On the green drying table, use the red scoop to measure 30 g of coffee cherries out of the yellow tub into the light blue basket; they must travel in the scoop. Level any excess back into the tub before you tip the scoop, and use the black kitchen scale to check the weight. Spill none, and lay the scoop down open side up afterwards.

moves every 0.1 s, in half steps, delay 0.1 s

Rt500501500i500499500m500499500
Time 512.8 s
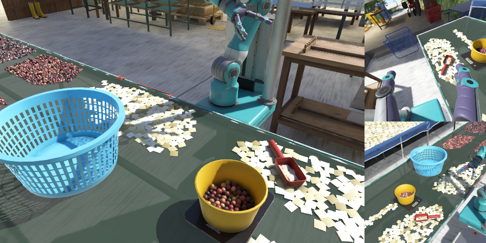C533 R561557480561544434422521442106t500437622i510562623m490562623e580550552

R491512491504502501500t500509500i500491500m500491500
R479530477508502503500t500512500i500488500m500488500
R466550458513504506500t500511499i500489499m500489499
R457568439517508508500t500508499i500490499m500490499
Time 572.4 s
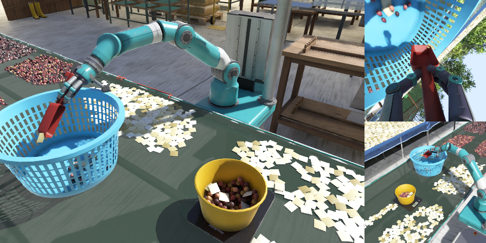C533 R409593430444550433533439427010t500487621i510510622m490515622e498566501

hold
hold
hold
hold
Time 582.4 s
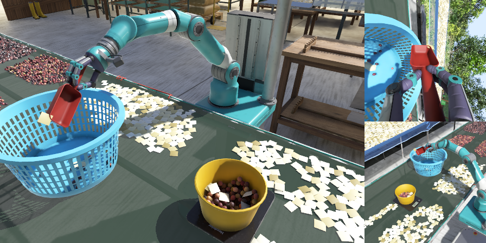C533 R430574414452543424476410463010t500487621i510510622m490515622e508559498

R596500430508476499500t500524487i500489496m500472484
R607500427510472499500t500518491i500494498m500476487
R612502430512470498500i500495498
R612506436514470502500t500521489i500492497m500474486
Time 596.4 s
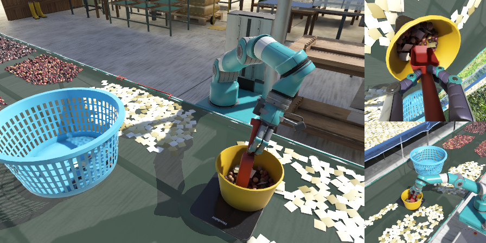C533 R545610389462588471475461412010t500488621i510509622m490516622e556572470

R485498492483534464500t500518491i500493497m500476488
R478494489486518459500i500494497
R470492486488506457500
R466494486488502455500
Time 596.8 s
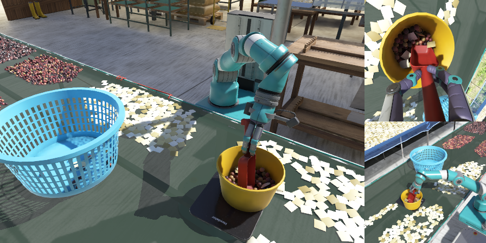C533 R541610387482593467450463422010t500488621i510510622m490516622e549570471

R456496490488494453500t500519490i500492497
R447496493486490454500t500518491i500494498
R443498498481488452500t500521489i500491497m500474487
R448500501477492451500t500524487i500489495m500472485
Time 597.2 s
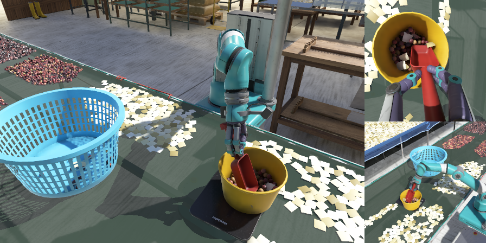C533 R532609386515590458443473422010t500488621i510510622m490516622e536567474

R463502513467504452500t500521489i500491496m500474487
R479504525461516453500t500525485i500488494m500471484
R490504530464520460500t500526484i500486493m500470483
R495506521474518471500t500524485i500488494m500472484
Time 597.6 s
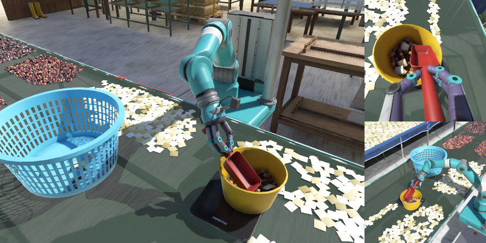C533 R527609389537568436430475433010t500488621i510509622m490516622e529557485

R499506508486512484500t500519490i500493497m500476487
R501502504493504493500t500517491i500494497m500476488
hold
hold
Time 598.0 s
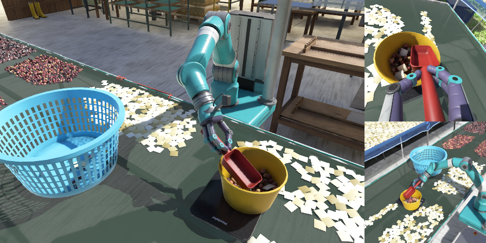C533 R526610390538560430425476438011t500487621i510510622m490516622e529555488

hold
hold
R500492498508494511500
R499482494515486524500
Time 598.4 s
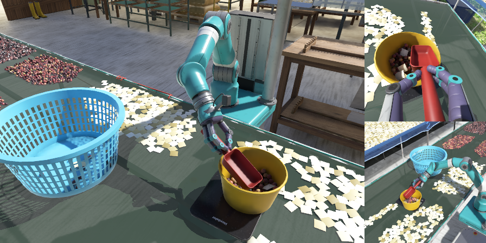C533 R526610390538563432427475437011t500487621i510510622m490516622e529556488

R503472490525476539500
R506470487531468550500
R511472488530466560500
R515478490523466564500t500521490i500491497m500474487
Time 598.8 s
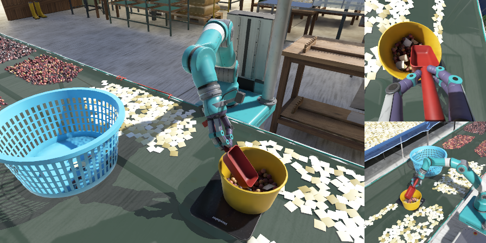C533 R528604389525585453451469418011t500487621i510510622m490516622e532563478

R522484495515466565500t500524487i500489496m500472485
R526494498511464565500t500526484i500487494m500470483
R527500502508464561500
R519504504507466554500
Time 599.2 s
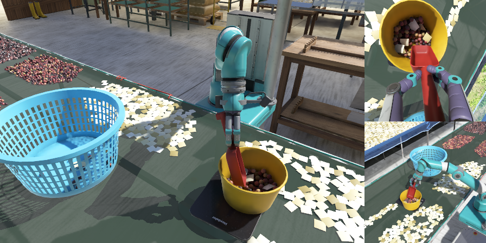C533 R532603388494593463489463408010t500488621i510509622m490516622e541568472

R496504503507476535500
R474502502505488520500
R460502501502496512500
R458502502501496508500
